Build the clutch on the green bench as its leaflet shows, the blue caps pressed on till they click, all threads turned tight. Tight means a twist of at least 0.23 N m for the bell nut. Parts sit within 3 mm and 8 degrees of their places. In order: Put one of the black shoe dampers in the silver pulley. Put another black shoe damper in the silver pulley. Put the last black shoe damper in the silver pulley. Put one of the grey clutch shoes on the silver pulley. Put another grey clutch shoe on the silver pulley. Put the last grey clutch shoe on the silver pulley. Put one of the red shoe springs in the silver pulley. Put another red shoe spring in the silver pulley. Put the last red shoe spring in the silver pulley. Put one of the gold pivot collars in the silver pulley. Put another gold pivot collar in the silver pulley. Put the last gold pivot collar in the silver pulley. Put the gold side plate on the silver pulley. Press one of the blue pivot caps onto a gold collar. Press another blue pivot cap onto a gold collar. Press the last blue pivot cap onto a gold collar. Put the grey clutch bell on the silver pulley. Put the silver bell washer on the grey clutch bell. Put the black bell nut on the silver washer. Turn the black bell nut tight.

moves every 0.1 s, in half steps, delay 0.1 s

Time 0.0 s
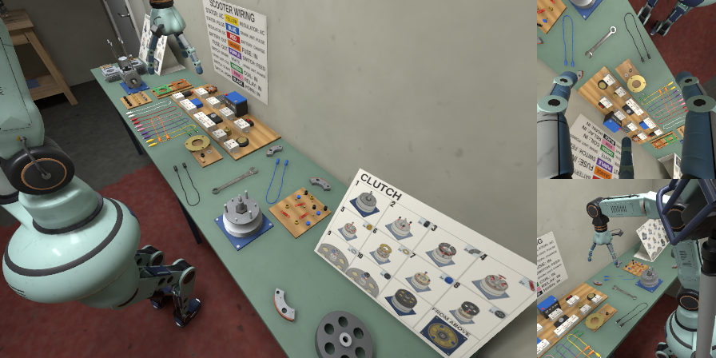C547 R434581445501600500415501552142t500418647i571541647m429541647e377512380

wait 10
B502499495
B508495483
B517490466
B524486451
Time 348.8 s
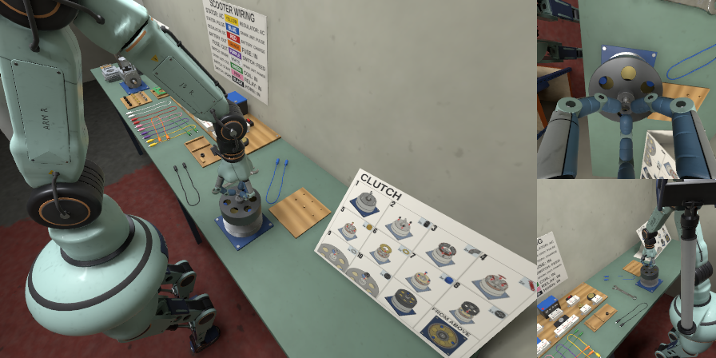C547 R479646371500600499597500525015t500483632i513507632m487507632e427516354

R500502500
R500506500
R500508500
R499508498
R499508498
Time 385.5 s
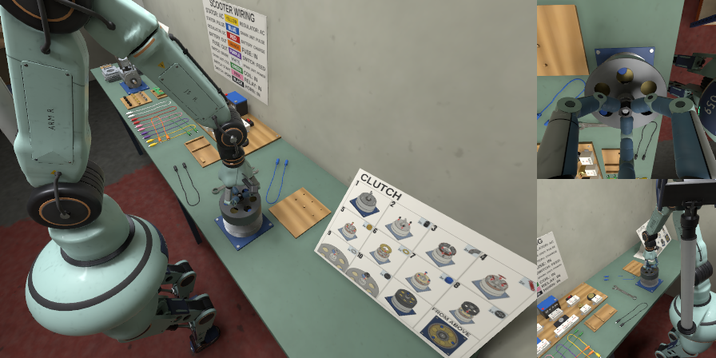C547 R479651371500600499401500489016t500482633i513507633m487507633e430517355

R500500500i492496493m508495493
Rt500509495i491496494m508495494
R498498501500524500500
R498498501500568500500m509495494
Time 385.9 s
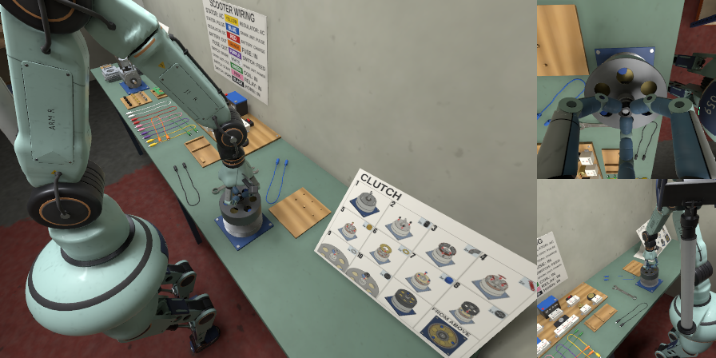C547 R479651371500600500400500496013t500484632i512507632m487507632e430517355

R498500501500600500500i491494494m510495493
R500500500500608500500t500509495i490493493m511494492
R499498498498610501500t500510494i489492492m513494491
R499498498498610501500m513494490
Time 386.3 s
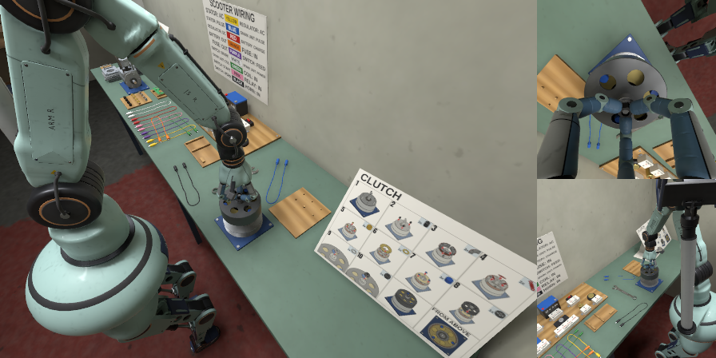C547 R479651371500600500428500569013t500485632i511507632m487506632e430518355

R499500498500610500500m514494490
R499500498500610500500
R499500498500610500500
R499500498500610500500
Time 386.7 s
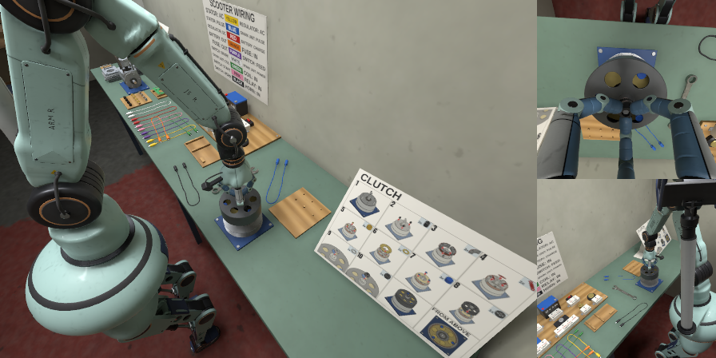C547 R479651371500600500502500600013t500486632i511508632m486506632e430517355

R498500499498610501500
R498500499498610501500i491490491
R497500497500610500500
R497500497500612500500
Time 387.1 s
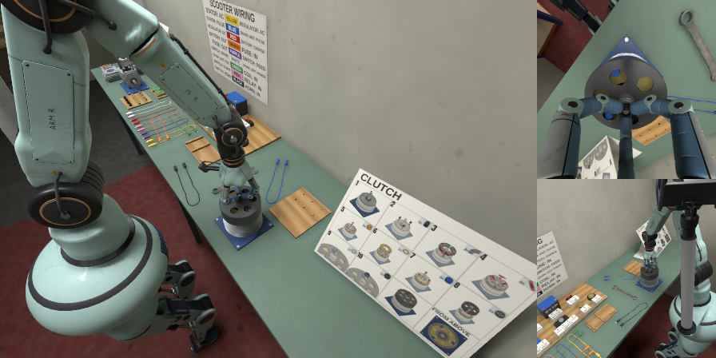C547 R479651371500600499576500565013t500486632i511508632m487507632e430518355

R497500497500610500500
R498500499500610500500
R498500499500612500500
R497500497500610500500
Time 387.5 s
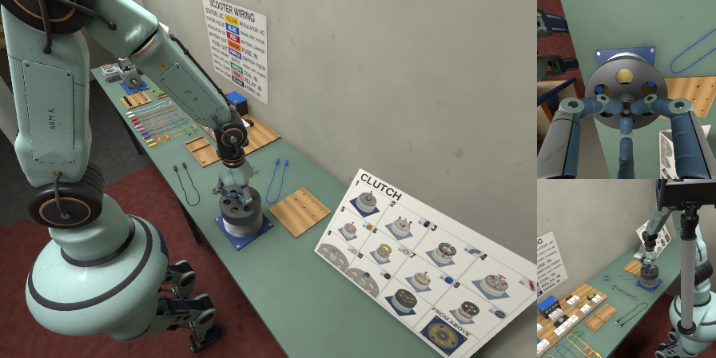C547 R479651371500600500599500487013t500486632i512508632m487507632e430518355

R497500497500610500500
R498500499500608500500
R498500499500608500500
R496500499500610500500
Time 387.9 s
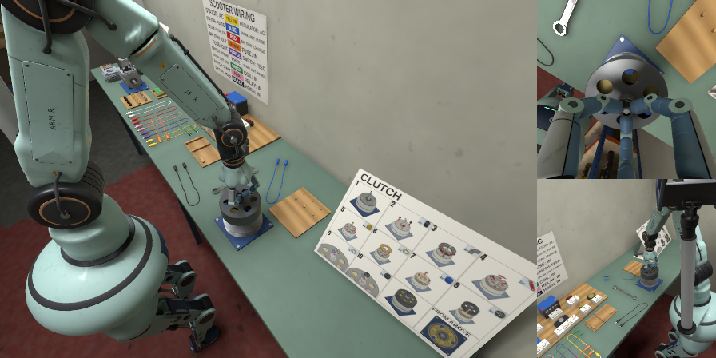C547 R479651371500600500557500418013t500486632i512508632m488507632e430518355

R496500499500612500500
R498500499498612501500
R498500499498610501500
R498500499500610500500
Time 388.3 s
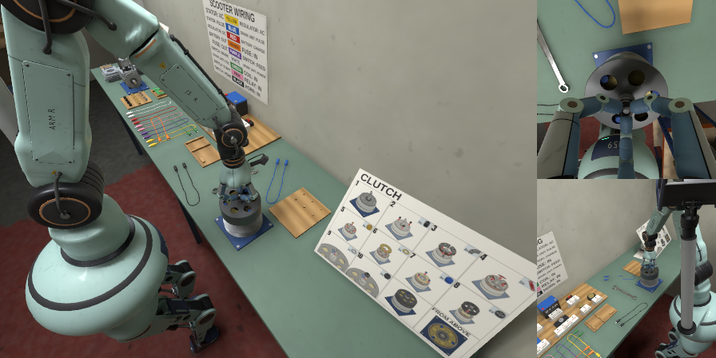C547 R479651371500600499477499403013t500485632i512507632m488507632e430518355

R498500499500610500500
R498500499500608500500
R498500501500586500500
R498500499500540500500
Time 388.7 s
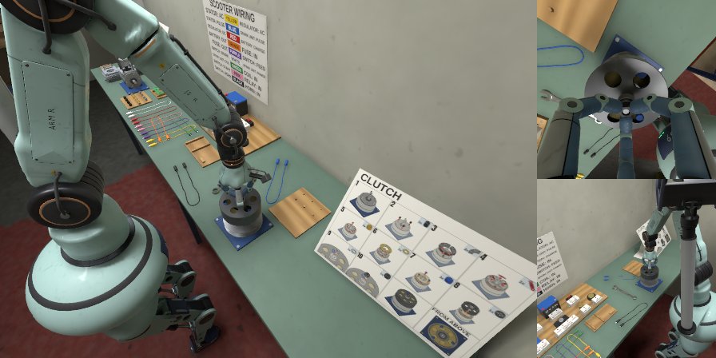C547 R479651371500600500416500446012t500485632i512507632m488506632e430518355

hold
Rm513495490
hold
Rt500505497i494495496m507498495
Rt500499500i499500500m501500500
Rt500498500i502501500m498501500
Rt500496500i504502500m496502500
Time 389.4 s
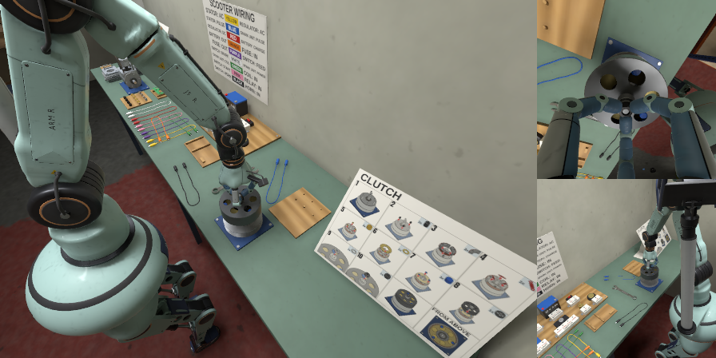C547 R479651370500600500413500450014t500484633i512507632m487506632e430517355

hold
hold
hold
Ri501501500m499501500
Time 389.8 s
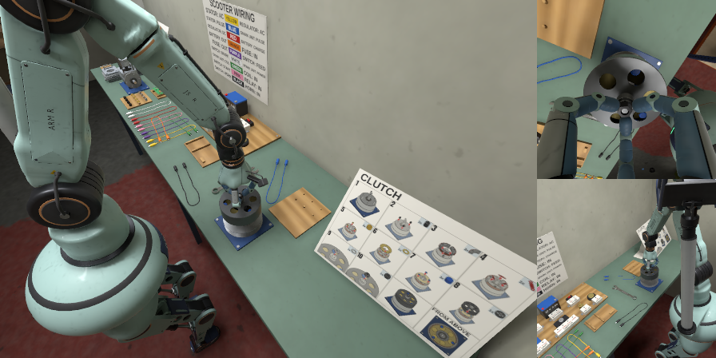C547 R478651370500600500413500450021t500480632i516509632m484508632e430518355

R501500502500474500500
R501500502500428500500
R500500500500396500500m500501500
R500498500500386500500
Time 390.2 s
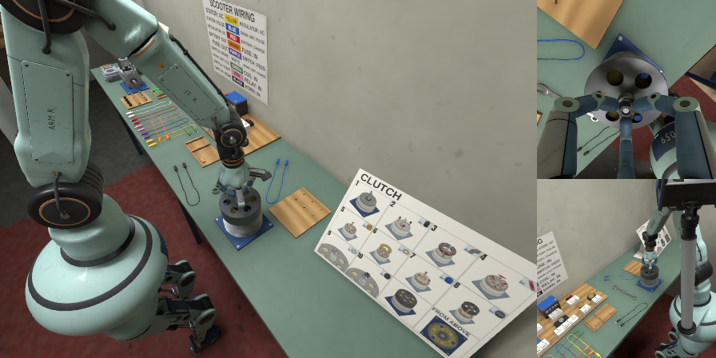C547 R479651371500600500445500416022t500480632i517509632m483509632e430518355

R500498500500386500500
R500500500500386500500
R500500500500384500500
R500500500501386502500
